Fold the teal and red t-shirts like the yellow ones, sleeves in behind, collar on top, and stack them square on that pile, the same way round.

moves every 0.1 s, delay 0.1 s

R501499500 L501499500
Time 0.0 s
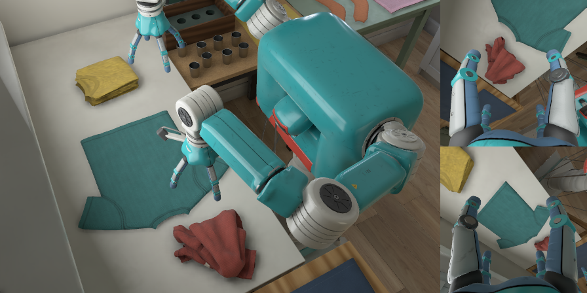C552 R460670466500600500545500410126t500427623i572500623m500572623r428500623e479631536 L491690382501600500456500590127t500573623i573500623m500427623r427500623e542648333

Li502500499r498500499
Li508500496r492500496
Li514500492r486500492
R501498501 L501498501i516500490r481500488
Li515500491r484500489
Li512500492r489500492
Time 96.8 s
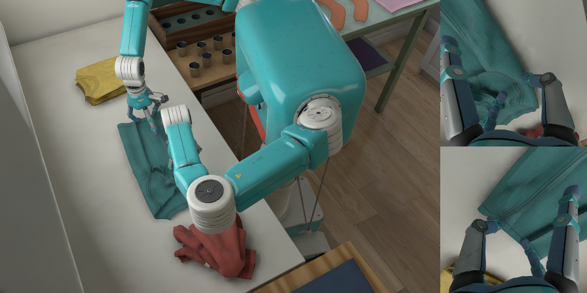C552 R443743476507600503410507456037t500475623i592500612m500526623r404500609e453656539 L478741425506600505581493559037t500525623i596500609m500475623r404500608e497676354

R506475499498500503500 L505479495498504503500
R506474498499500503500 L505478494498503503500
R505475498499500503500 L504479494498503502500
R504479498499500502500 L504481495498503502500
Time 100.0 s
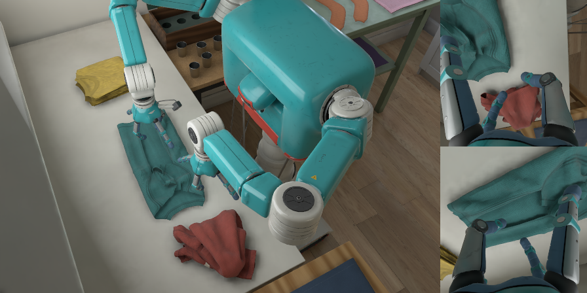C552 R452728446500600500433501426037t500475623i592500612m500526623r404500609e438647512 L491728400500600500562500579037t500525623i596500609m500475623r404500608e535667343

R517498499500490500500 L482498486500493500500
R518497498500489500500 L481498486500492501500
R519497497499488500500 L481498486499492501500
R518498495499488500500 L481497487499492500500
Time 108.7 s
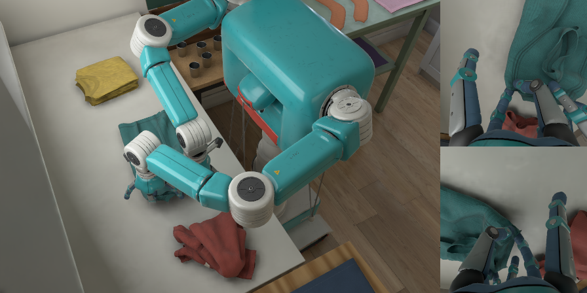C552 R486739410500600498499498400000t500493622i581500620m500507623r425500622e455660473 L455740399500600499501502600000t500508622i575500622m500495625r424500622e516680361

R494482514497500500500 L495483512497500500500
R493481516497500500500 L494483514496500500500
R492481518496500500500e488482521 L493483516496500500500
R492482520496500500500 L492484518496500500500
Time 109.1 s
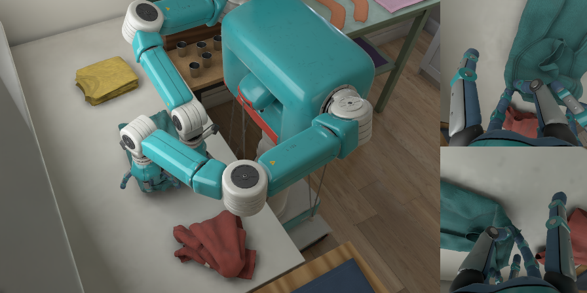C552 R483732416500600493499493400000t500493622i581500620m500507623r425500622e450653482 L453733404500600493501507600000t500508622i575500622m500495625r424500622e512675367

R491484522496500500500 L492485519496500500500
R489485523496500500500 L491486521495500500500
R489486525496500500500 L491488522495500500500
R490487526495500500500 L491489522495500500500
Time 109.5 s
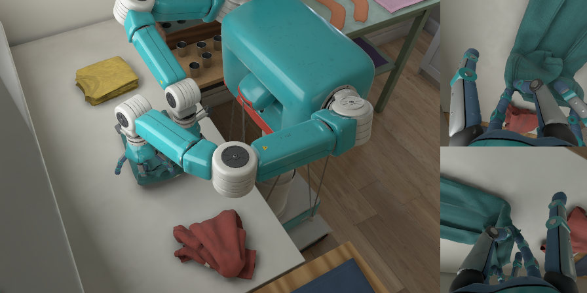C552 R478725425500599487499487401000t500493622i581500620m500507623r425500622e444648495 L449727413500599487501513599000t500508622i575500622m500495625r424500622e506671377

R490489525495500500500 L491490521495500500500
R490491525496500500500e491492531 L490491522496500500500
R490493523497500500500e493493529 L491492521496500500500
R491494522497500500500 L492494519497500501500
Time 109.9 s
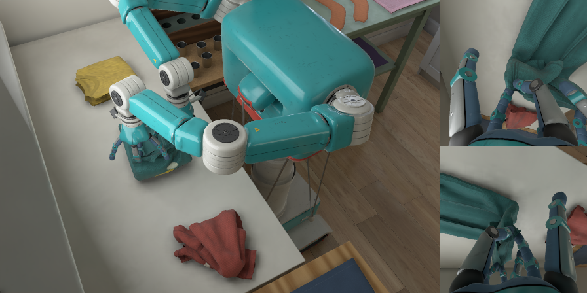C552 R474721436500598480499480402000t500494622i581500620m500507623r425500622e440644509 L445724422500598480501520598000t500508622i575500622m500495625r424500622e502669391

R492496520497500500500 L492496517497500501500
R492497517498500500500 L493497515497500500500
R495497512498500500500 L496497511
R499498506 L499498505
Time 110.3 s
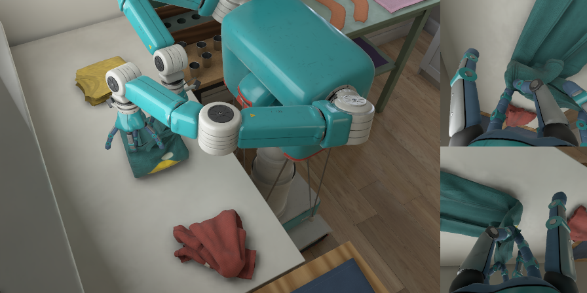C552 R470720444500597476499476403000t500494622i581500620m500507623r425500622e438644519 L441723429500597475501525597000t500508622i575500622m500495625r424500622e500668400

Rm500467472
hold
hold
hold
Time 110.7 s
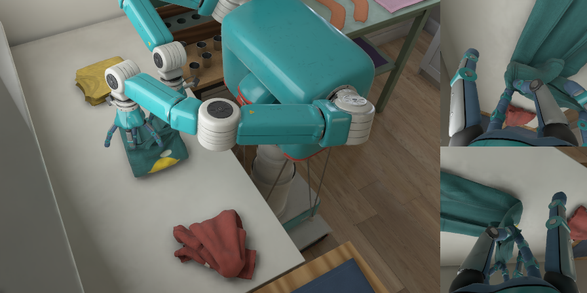C552 R470720445500597475499475403000t500494622i581500620m500507623r425500622e438644520 L441722429500597476501524597000t500508622i575500622m500495625r424500622e500668401

hold
R501498499 L501499499 B500500499
B500500497
R501498499 L501498499 B500500495
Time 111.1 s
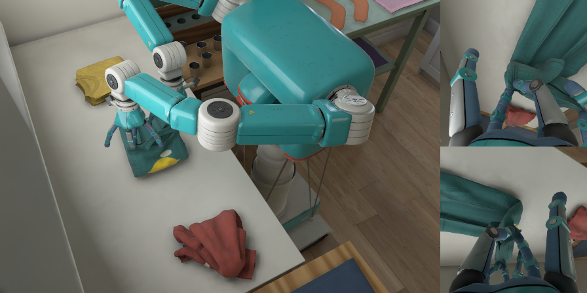C552 R470720445500597475499475403000t500494622i581500620m500507623r425500622e438644520 L441723429500597476501524597000t500508622i575500622m500495625r424500622e500668400

R501499499500499500500 L501498499500499500500 B500500492
R501499499 L502498499 B499500490
R501499498500499500500 L502498497 B499499489
R502498497 L503498495499499500500 B500499488
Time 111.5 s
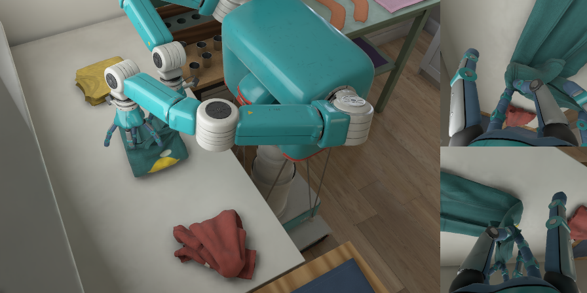C552 R470720446500597475498475403000t500494622i581500620m500507623r425500622e439645521 L441722431500597476502524597000t500508622i575500622m500495625r424500622e499668400

R502499495500498500500 L503499493500498500500 B500499487
R502499495500497501500 L503499493500497500500 B499498486
R502498494500497501500 L504498492500497500500 B499497485
R502498493500498500500 L504498490500497500500 B499497484
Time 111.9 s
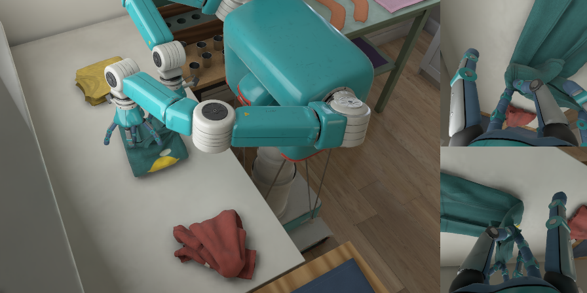C552 R469720446499597475497475403000t500494622i581500620m500507623r425500622e442645523 L441722432500597475503525597000t500508622i575500622m500495625r424500622e497668399

R502499493500498500500 L503499489500497500500 B499496483
R503499492500497500500 L504499489500497500500 B499495481
R503498492500496500500 L505499489500497500500 B499495481
R503499491500496500500 L505499487500497500500 B499494480
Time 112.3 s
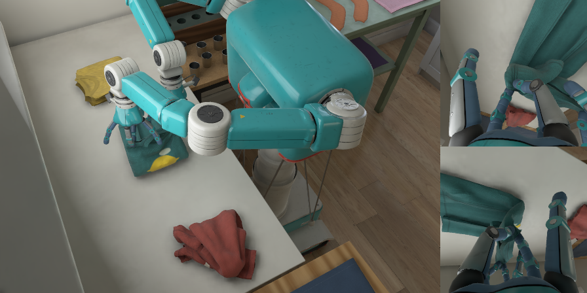C552 R469720447499597475496475403000t500494622i581500620m500507623r425500622e445646525 L440722432500597475503525597000t500508622i575500622m500495625r424500622e494668396

R502499490500497500500 L505498487500497500500 B498493478
R503499491500497500500 L505498487500496501500 B498492478
R504498491499496500500 L506499486500496501500 B499491476
R503498490499496500500 L505499486500496500500 B499490475
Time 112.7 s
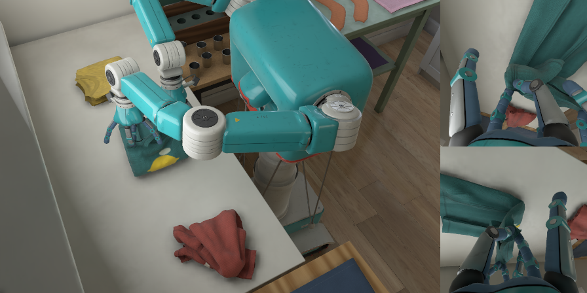C552 R469720447499597475495475403000t500494622i581500620m500507623r425500622e449647528 L440722433498597476504524597000t500508622i575500622m500495625r424500622e491668393

R502499489500496500500 L505499485500496499500 B499489475
R503499488500495500500 L506498484500496500500 B499488474
R504498488500495500500e502499487 L506498484500495500500 B499487475
R504498488500495500500e502499487 L506499483500495500500 B500486473
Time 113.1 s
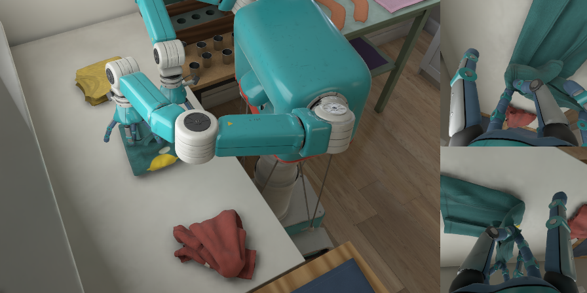C552 R469720447500597475496475403000t500494622i581500620m500507623r425500622e454648529 L440722433499597476505524597000t500508622i575500622m500495625r424500622e487668390

R504498488500496501500 L507498484499496500500 B500485472
R503499489500496500500 L506498484499495500500 B500484475
R504499487500495500500 L507499482500495500500 B500483472
R504499488500495500500 L507499483500496500500 B501482472
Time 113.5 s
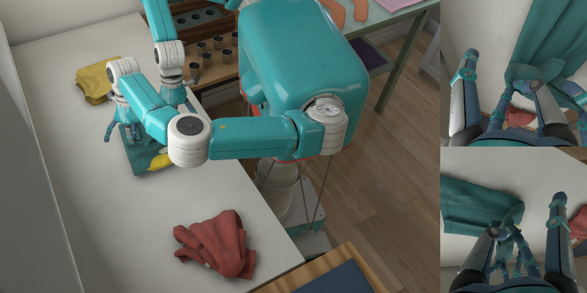C552 R469720448499597475495475403000t500494622i581500620m500507623r425500622e460649531 L440722433499597475504525597000t500508622i575500622m500495625r424500622e483667387

R504499488500495500500 L507499484500495500500 B501481471
R503498488499496500500 L506498484500495500500 B502480473
R505498488500496501500 L507498483500495500500 B502479471
R504498488500495501500 L507498484500496500500 B503478475
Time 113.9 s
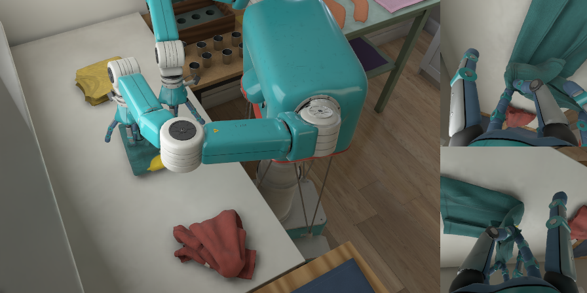C552 R470720448499597475494475403000t500494622i581500620m500507623r425500622e465650532 L441722434498597475505525597000t500508622i575500622m500495625r424500622e479667385

R505499486500495500500 L507499481500495500500 B503477475
R504499488500495500500 L506499483500495500500 B503476479
R504499487500495500500 L507499481500495500500 B503475479
R505498488500496500500 L508497484500496500500 B503474479
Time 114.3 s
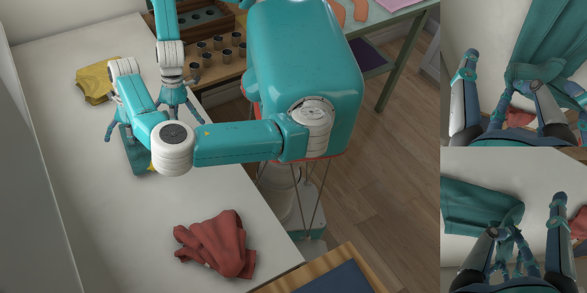C552 R469720448499597475495475403000t500494622i581500620m500507623r425500622e469652532 L440723433499597475505525597000t500508622i575500622m500495625r424500622e474667382

R504498489500496500500 L507498485500496500500 B502473482
R504498489500496500500 L506499485500496500500 B502473483
R504498490500496500500 L506498486500496500500 B502472480
R503499493499497500500 L505499490500497500500 B503471483
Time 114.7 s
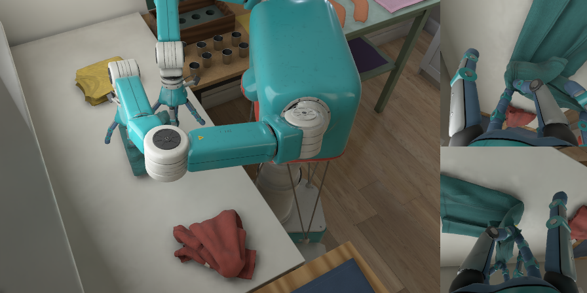C552 R470720447499597476496476403000t500494622i581500620m500507623r425500622e472653532 L441722432499597475504525597000t500508622i575500622m500495625r424500622e472667379

R503499492500497500500 L505499489500497500500 B503471484
R503499491500496500500 L505498489500496500500 B502469490
R505499490500496501500 L506498486500496500500 B502469491
R504498492 L506498489500497500500 B502469487
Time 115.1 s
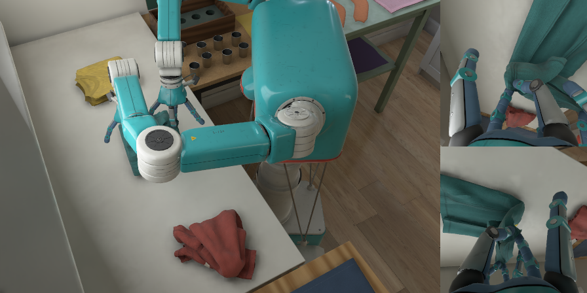C552 R470720446500597475497475403000t500494622i581500620m500507623r425500622e475654531 L441722431499597475502525597000t500508622i575500622m500495625r424500622e469667377

R501498496500498500500 L503499494 B502468490
R502499496 L503499493500498500500 B502468491
R503499496500499500500 L504499494 B502468492
R503498496500498500500 L504499495500499500500 B502467495
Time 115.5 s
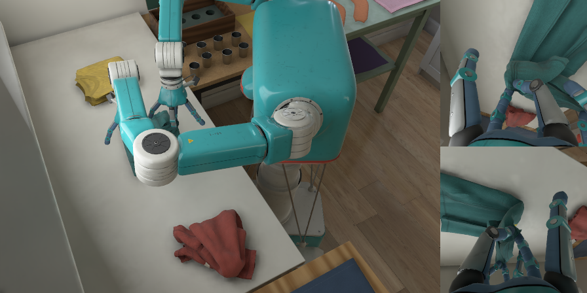C552 R470720446499597475497475403000t500494622i582500620m500507623r425500622e477654531 L441722431499597475502525597000t500508622i575500622m500495625r424500622e468667376

R503498496 L503498495500499500500 B502467496
R502499497500499500500 L502498496500499500500
R502499498 L502499497500499500500
R502498498500499500500 L502499497
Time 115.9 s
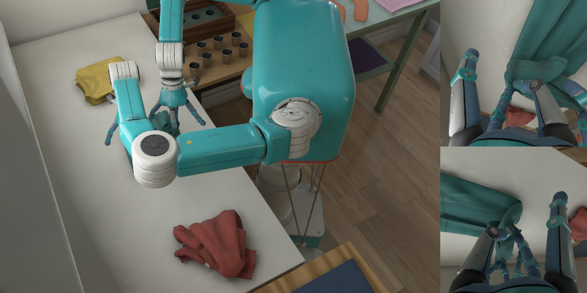C552 R470720446500597475498475403000t500494622i582500620m500507623r425500622e477655530 L442722430499597475502525597000t500508622i575500622m500495625r424500622e467667375

L502499498500499500500
hold
L501498500
hold
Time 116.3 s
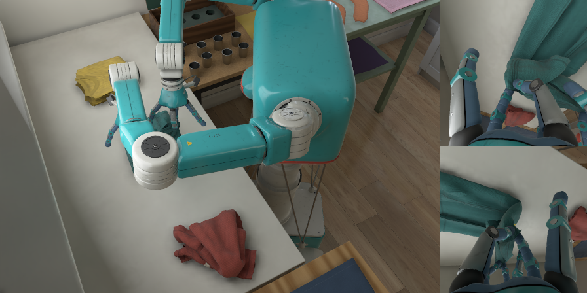C552 R470720445500597475499475403000t500494622i582500620m500507623r425500622e477655530 L442723430500597475501525597000t500508622i575500622m500495625r424500622e467667375

hold
hold
B500500500
R500499503499499500500 L500499503500499500500
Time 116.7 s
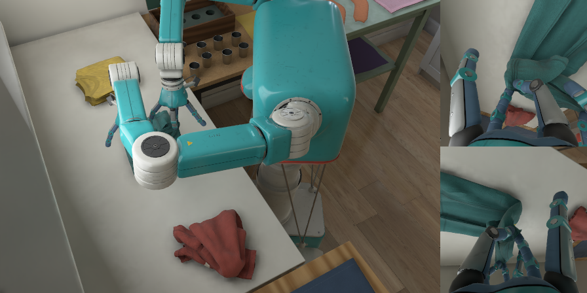C552 R470720445500597475499475403000t500494622i582500619m500507623r425500622e478655530 L442723430500597475501525597000t500508622i575500622m500495625r424500622e468667375

R498499509498498500500 L499499509499498500500
R496500513498496500500 L495499511497496500500
R494501515497495500500e498503509 L493501513497496500500e495492520
R494501517497495500500e498507522 L494501515497495500500e495491523
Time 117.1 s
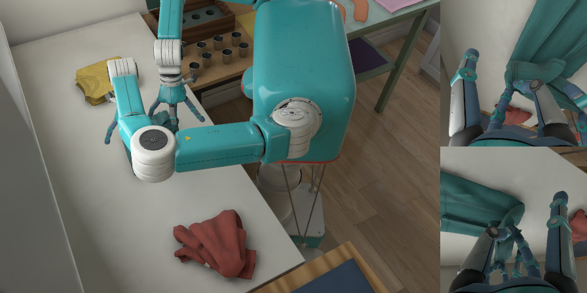C552 R468720450502596472504472404000t500494622i582500619m500507623r425500622e477656536 L440723434502596472497528596000t500508622i575500622m500495625r424500622e466666381

R494502521496495500500e498511527 L494500518497495500500e493496526
R492505523496495499500 L491503521497495500500e493502529
R491507522496494499500 L490505521496494500500e495502531
R492507521495493500500 L491505520496494500500e497500532
